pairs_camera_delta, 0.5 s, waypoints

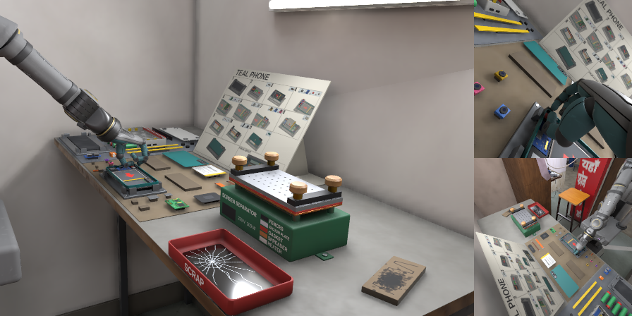R -264 25 1134, 7 93 36, 84 -25 48, 0, tips 14 32 87, 15 52 91, 6 36 62. Base. Camera 353, 4 -96 -26

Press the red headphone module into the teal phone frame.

position x=+0 y=-1 z=+1 rotation rx=+0.0 ry=+0.1 rz=-0.5 grip=+16 thumb thumb_x=+2 thumb_y=-16 thumb_z=+10 index index_x=+0 index_y=+0 index_z=+0 middle middle_x=+0 middle_y=+0 middle_z=+0 | base forward=+0 left=+0 turn_left=+0.0
